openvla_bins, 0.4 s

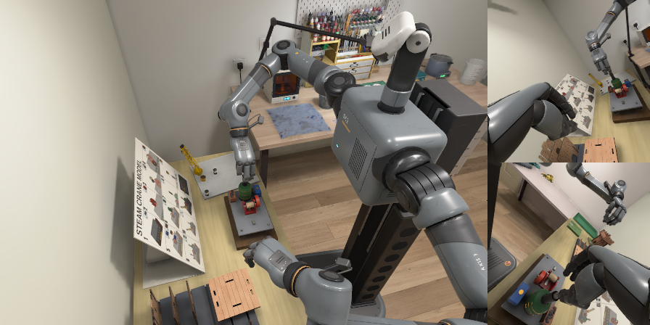R 8 39 1046, -6 76 65, 25 64 -72, 26, tips 16 25 124, 25 68 125, 6 68 125, -13 40 66. L 48 233 709, -23 45 86, 64 74 -22, 4, tips 17 -36 124, 24 -57 124, 6 -56 125, -13 -57 121. Base. Camera 948, -1 -74 -68

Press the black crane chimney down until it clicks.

128 136 134 128 128 128 69 128 128 128 128 128 128 128 128 128 128 128 128 128 128 128 128 128 128 10 128 128 128 128 128 128 128 128 128 128 128 128 128 128 128
